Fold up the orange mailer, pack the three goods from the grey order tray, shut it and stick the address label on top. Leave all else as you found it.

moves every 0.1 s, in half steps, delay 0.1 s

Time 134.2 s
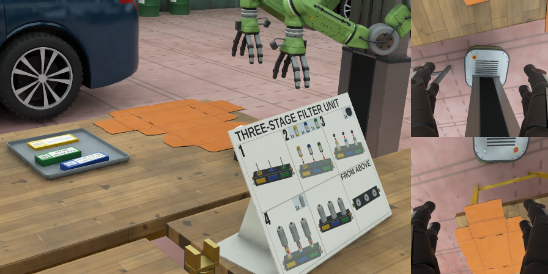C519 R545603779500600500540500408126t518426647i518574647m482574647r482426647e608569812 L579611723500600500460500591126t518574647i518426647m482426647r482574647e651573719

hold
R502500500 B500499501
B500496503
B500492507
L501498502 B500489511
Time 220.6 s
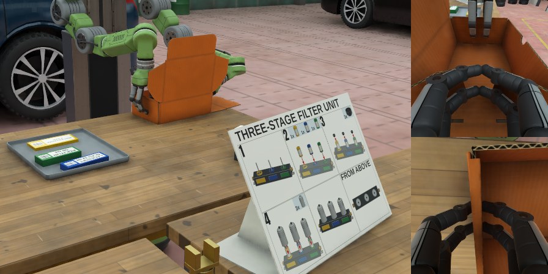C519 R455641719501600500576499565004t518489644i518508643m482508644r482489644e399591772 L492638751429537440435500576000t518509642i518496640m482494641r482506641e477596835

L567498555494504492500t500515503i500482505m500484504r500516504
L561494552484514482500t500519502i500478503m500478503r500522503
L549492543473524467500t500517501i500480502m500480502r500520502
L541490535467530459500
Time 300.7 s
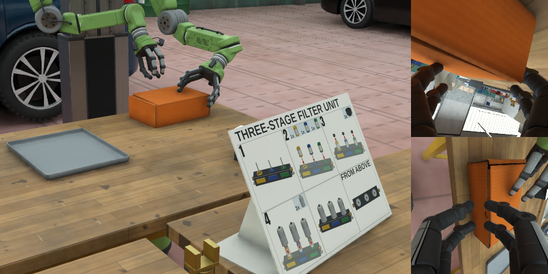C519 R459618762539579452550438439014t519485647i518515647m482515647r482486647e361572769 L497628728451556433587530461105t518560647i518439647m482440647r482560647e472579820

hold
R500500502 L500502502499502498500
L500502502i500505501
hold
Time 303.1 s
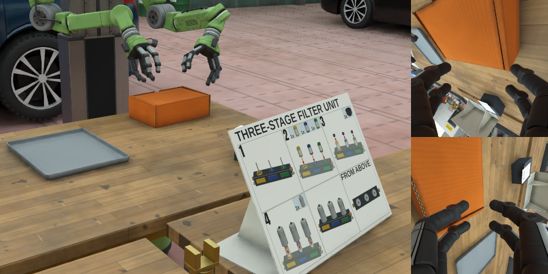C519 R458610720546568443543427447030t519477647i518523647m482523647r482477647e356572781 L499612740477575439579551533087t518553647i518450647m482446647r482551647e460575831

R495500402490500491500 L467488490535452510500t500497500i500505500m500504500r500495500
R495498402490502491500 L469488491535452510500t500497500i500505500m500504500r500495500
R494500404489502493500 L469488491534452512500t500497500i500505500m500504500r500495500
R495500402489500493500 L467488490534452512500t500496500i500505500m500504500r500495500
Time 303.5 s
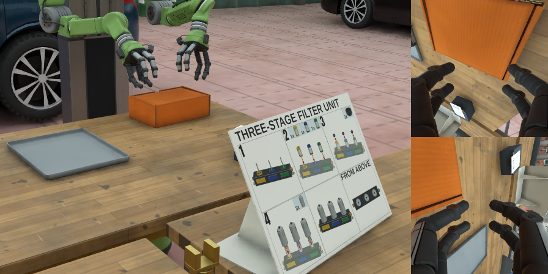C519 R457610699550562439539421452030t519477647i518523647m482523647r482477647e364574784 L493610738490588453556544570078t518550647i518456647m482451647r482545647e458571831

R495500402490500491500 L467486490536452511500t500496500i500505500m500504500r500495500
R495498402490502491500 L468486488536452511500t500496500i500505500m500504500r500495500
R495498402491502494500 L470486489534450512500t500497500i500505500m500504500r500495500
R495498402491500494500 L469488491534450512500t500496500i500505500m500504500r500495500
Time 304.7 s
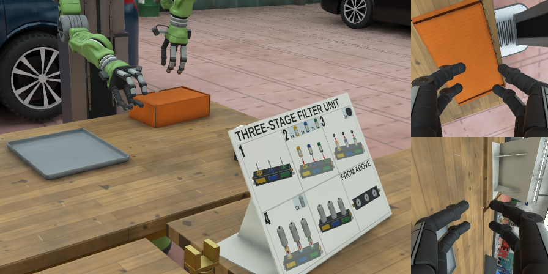C519 R455610642557543429526410466030t519477647i518523647m482523647r482477647e386578756 L476604732484598514465482592045t518534647i518472647m482466647r482529647e465546799

L501498506498500500500t500495500i500505500m500506500r500495500
Lt500494500i500505500m500506500r500495500
R500500500 L500500502t500494500i500505500m500506500r500495500
Lt500494500i500505500m500506500r500495500
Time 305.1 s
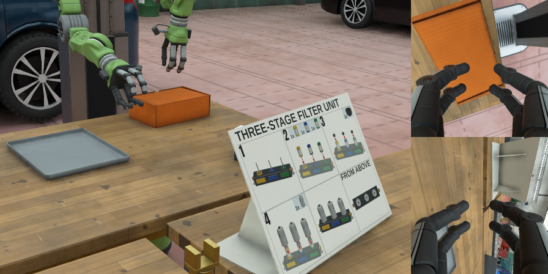C519 R455609643556542429526409467030t519477647i518523647m482523647r482477647e386578756 L476604733484598513465482592033t518527647i518478647m482472647r482523647e465546799

Lt500494500i500505500m500506500r500495500
Lt500494500i500505500m500506500r500495500 B501499505
Lt500494500i500505500m500506500r500495500 B505496518
Lt500494500i500505500m500506500r500495500 B511493536
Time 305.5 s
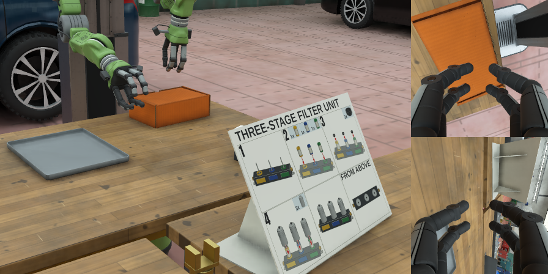C519 R457609643557543430527410467030t519477647i518523647m482523647r482477647e387578756 L477604733484598513464482591020t518520647i518484647m482479647r482517647e465546800

Lt500494500i500505500m500506500r500495500 B516490551
R503502497500500500500 Lt500494500i500505500m500506500r500495500 B519488561
Lt500494500i500506500m500506500r500495500 B520488565
Lt500494500i500506500m500506500r500495500 B520488566
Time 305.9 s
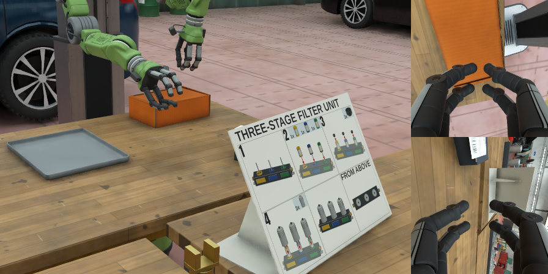C519 R485609645568542440531409472030t519477647i518523647m482523647r482477647e396578747 L490604737483598510450482585007t518512647i518489647m482485647r482512647e469546801

R499496506 Lt500494500i500506500m500506500r500495500 B517489559
Lt500494500m500506500r500495500 B514491549
Lm500506500r500496500 B509494533
Lt500495497i500508496m500507497r500494497 B504497515
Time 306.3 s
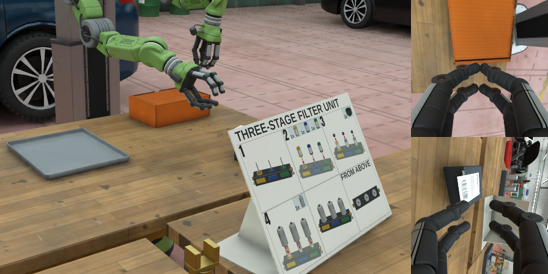C519 R514609652576542451536409477030t519477647i518523647m482523647r482477647e410578738 L504604744481598507437482575000t518507648i518493648m482492647r482507647e472546804

Lt500495498i500507497m500506497r500495498
Lr500495498
Lt500494498i500507497m500506498r500494498
hold
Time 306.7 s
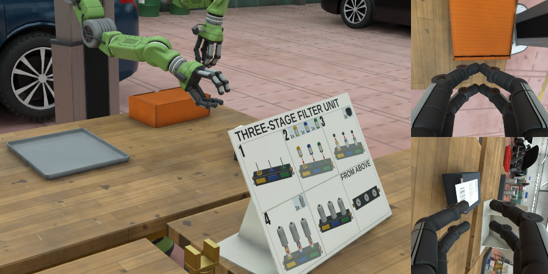C519 R516609653577542452536409478030t519477647i518523647m482523647r482477647e412578737 L504604745481598507436482574000t518506647i518494647m482493647r482506647e472546804

Lt500495498
Lt500496498i500506497m500505498r500495498
hold
hold
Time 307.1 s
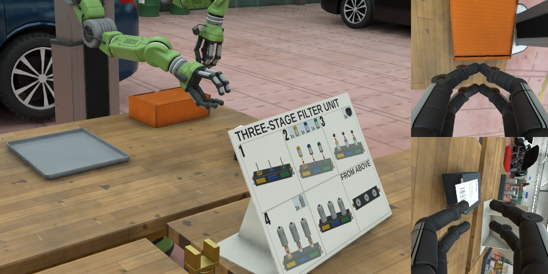C519 R516609653577542452536409478030t519477647i518523647m482523647r482477647e412578737 L505604745481598507436482574000t518506647i518494647m482493647r482506647e472546804

hold
Lm500506497
R498508500
R497536497 Lm500505497
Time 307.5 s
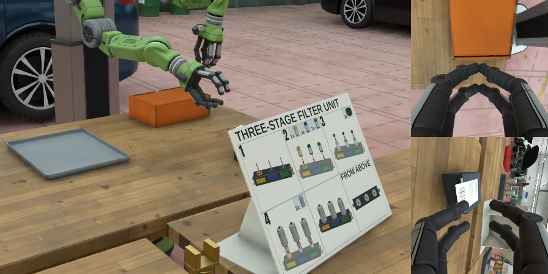C519 R516609653577542452536409478030t519477647i518523647m482523647r482477647e412578737 L504604745481598507436482574000t518506647i518493647m482493647r482506647e472546804

R495552497 Lt500497498
R494534499
hold
R498498501 Li500505498
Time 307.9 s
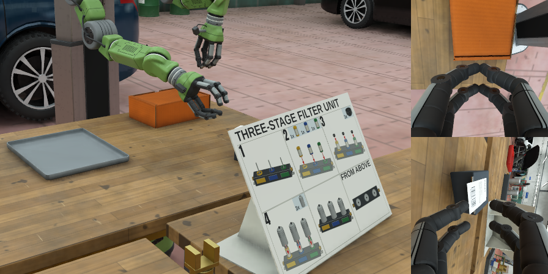C519 R515617652577542452536409478030t519477647i518523647m482523647r482477647e413579736 L505604745481598507436482574000t518506647i518494647m482493647r482506647e472546804

hold
Lt500497498m500505498
R502508500
R513538497
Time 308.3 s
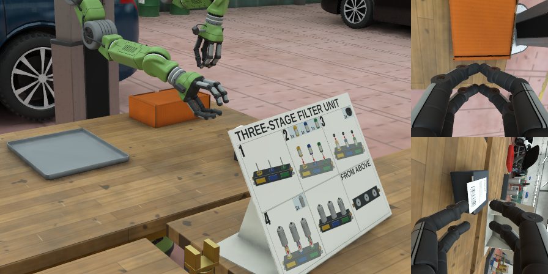C519 R515617652577542452536409478030t519477647i518523647m482523647r482477647e413579736 L505604745481598507436482574000t518506646i518494647m482493647r482506647e472546804

R522562493 Lr500496498
R530554487
R536534480
R541516477 Lm500504498r500496498
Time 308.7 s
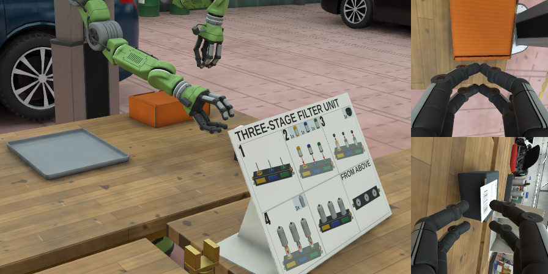C519 R521628649577542452536409478030t519477647i518523647m482523647r482477647e418579732 L505604745481598507436482574000t518506646i518494647m482493647r482506647e472546804

R538506478 Li500504498
R529498482
R519496490
Lt500497499i500504498
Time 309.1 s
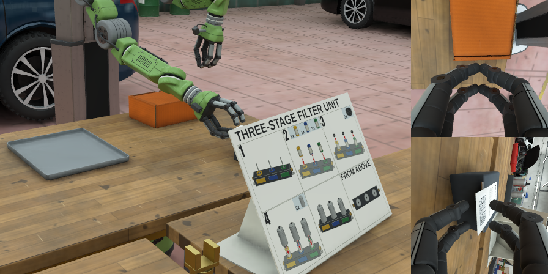C519 R528630645577542452536409478030t519477647i518523647m482523647r482477647e426576725 L505604745481598507436482574000t518506646i518494647m482493646r482505646e472546804

R500498500
hold
Rt500504500i500496500m500496500r500505500 Lt500498498
Rt500505500i500495500m500495500r500506500
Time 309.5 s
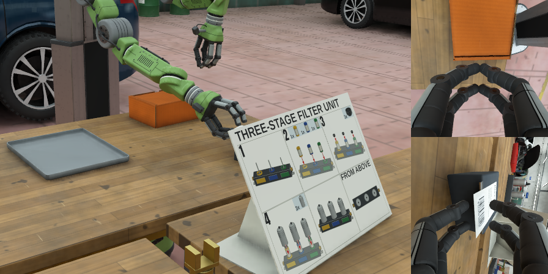C519 R529630644577542452536409478030t519477647i518523647m482523647r482477647e427575723 L505604745481598507436482574000t518506646i518494647m482493646r482505646e472546804

Rt500505500i500495500m500495500 Lr500497498
Rt500505500i500495500m500495500r500506500
Rt500505500i500495500m500495500r500506500 Lm500504498
Rt500505500i500495500m500495500r500506500
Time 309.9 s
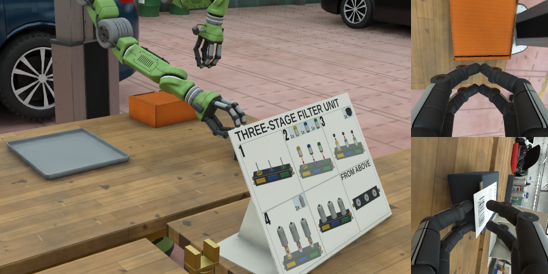C519 R529630644577542452536409478017t519484647i518517647m482517647r482484647e427575723 L505604745481598507436482574000t518507646i518494646m482493646r482506646e472546804

Rt500505500i500495500m500495500r500506500
Rt500505500i500495500m500495500r500506500
Rt500505500i500495500m500495500r500506500
Rt500505500i500495500m500495500r500506500
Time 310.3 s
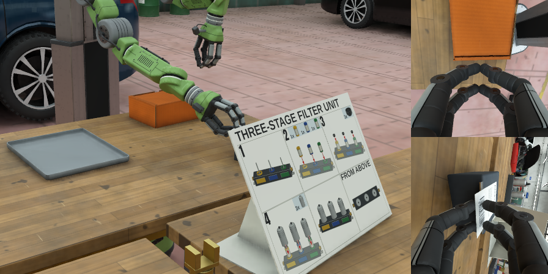C519 R529630644577542452536409478006t519490647i518511647m482511647r482490647e427575723 L505604745481598507436482574000t518507646i518494646m482493646r482506646e472546804

Rt500505500i500495500m500495500
Ri500495500m500495500
Rt500503498i500494497m500494497r500507496
Rt500508495i500487493m500487493r500515492
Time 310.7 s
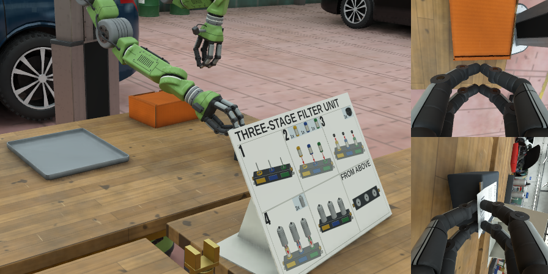C519 R529630644577542452536409478000t519494647i518508648m482508648r482493648e427575724 L505604745481598507436482574000t518507646i518494646m482493646r482506646e472546804

Rt500513493i500481489m500480489r500521488
Rm500481490
Lm500503498
Rr500519490
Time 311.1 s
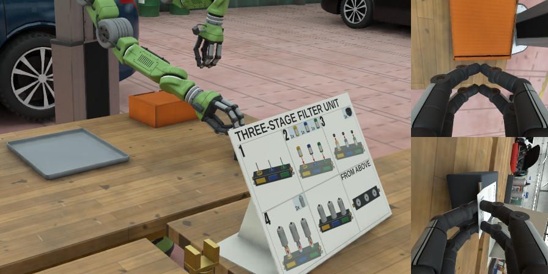C519 R529629644577542452536409478000t519495646i518507646m482507646r482496646e427575723 L505604745481598507436482574000t518507646i518494646m482493646r482506646e472546804

hold
hold
R495492505
R492482508
R485472513
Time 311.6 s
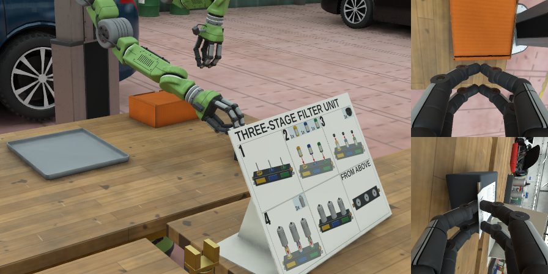C519 R529629644577542452536409478000t519496646i518507646m482507646r482496646e427575724 L505604745481598507436482574000t518507646i518494646m482493646r482506646e472546804

R481458512
R478448513
R477440517
R473434526
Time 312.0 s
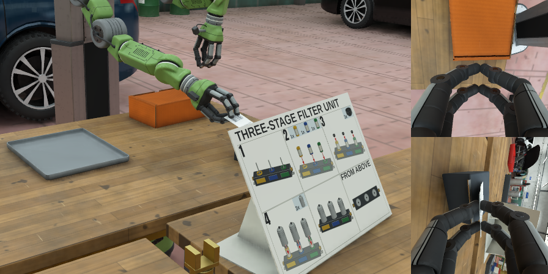C519 R524620647577543452536409477000t519496646i518507646m482507646r482496646e422576728 L504604745481598507436482574000t518507646i518494646m482493646r482506646e472546804

R470434540
R461448560498504500500
R454470579498508500500
R449486593500510498500
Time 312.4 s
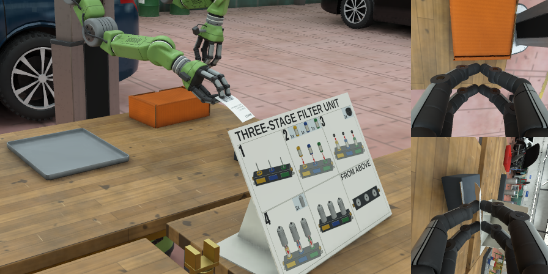C519 R516609657576543451536410477000t519496646i518507646m482507646r482496646e413577737 L505604745481598507436482574000t518507646i518494646m482493646r482506646e472546804

R448494596500510498500
R447498598498510500500
R447500598498510500500
R447502600500508498500
